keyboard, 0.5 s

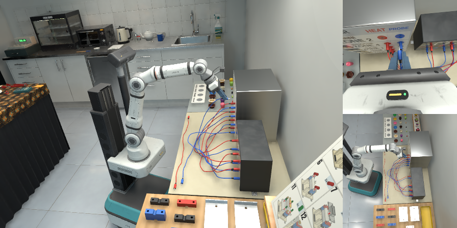R 231 629 1255, 56 83 -9, -16 0 -99, 11. Base. Camera 909, -5 49 87, 99 11 0

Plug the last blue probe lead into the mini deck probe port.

> d5 s1 x10
